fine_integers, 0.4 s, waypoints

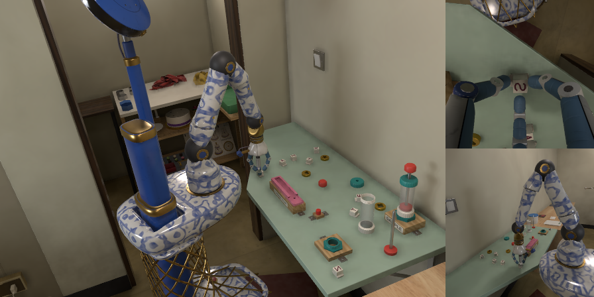R 352 0 32, 1 1 -100, 68 73 1, 29, tips 0 -23 146, 19 11 146, -19 11 146. Camera -607 -1179 980, 48 74 -47, 79 -60 -13
35218,-46,3246,11558,29202,176,2883,0,-2342,14617,1903,1087,14603,-1903,1085,14604

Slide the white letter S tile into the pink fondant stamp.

35180,-93,2605,11557,29181,165,881,0,-1599,14689,1519,846,14597,-1519,842,14597
